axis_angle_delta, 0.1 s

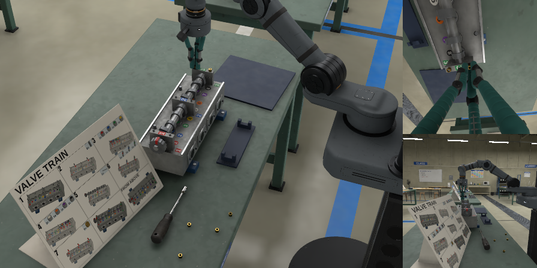R 669 -156 173, 0 0 -100, 83 55 0, 8. Base. Camera 58 1404 1320, 27 -70 -66, -93 -36 1

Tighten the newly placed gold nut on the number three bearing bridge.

position: -0.1 0.0 0.0; rotation: -0.01 0.02 -1.00 28.5; gripper: 0.0
base: 0.0 0.0 0.0
